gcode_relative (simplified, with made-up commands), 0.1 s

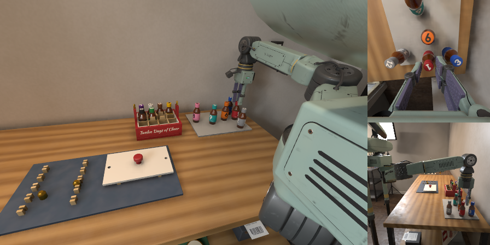R 803 -246 112, 0 0 -100, 100 -10 0, 30. Base. Camera 131 222 418, 83 -24 -50, -26 -97 3

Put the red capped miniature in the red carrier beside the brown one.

G91 G1 X0.0 Y-0.5 Z-0.5
